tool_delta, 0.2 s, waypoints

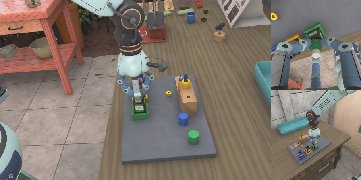R -54 504 641, 0 100 0, -84 0 -55, 23, tips 0 -19 147, 17 9 146, -16 9 146. Camera 1423, -7 60 79, 99 12 0

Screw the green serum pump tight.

R500500500500500499486t500507497i490497496m508494496
